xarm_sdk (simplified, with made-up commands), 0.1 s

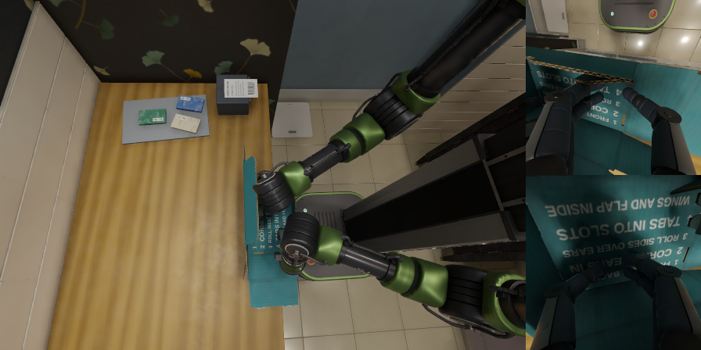R 445 -33 883, 5 21 -98, -1 98 21, 25, tips 0 -21 145, 12 21 147, -12 21 146. L 385 90 893, 0 -30 -96, 1 96 -30, 25, tips 0 22 145, 12 -20 146, -12 -21 146. Base. Camera 505 143 1675, -8 -33 -94, -100 6 7
right.set_servo_cartesian([445.0, -33.2, 883.4, 168.0, 2.8, 179.8])
right.set_gripper_position(167)
right.move_thumb(0.0, -21.0, 144.7)
right.move_index(11.5, 20.6, 146.5)
right.move_middle(-11.5, 21.1, 146.1)
left.set_servo_cartesian([385.1, 90.0, 893.1, -162.8, 0.1, 179.2])
left.set_gripper_position(169)
left.move_thumb(0.0, 21.6, 145.2)
left.move_index(11.5, -20.5, 146.3)
left.move_middle(-11.5, -20.7, 146.4)
base.move(0.0, 0.0, 0.0)

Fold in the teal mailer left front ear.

right.set_servo_cartesian([443.9, -33.8, 865.4, 166.7, 2.8, 180.0])
right.set_gripper_position(323)
right.move_thumb(0.0, -44.3, 149.0)
right.move_index(11.5, 20.9, 146.6)
right.move_middle(-11.5, 21.7, 145.9)
left.set_servo_cartesian([403.8, 113.0, 929.3, -162.7, 0.0, 179.2])
left.set_gripper_position(177)
left.move_thumb(0.0, 22.6, 146.0)
left.move_index(11.5, -22.5, 146.3)
left.move_middle(-11.5, -20.6, 146.9)
base.move(0.1, -0.1, 0.0)
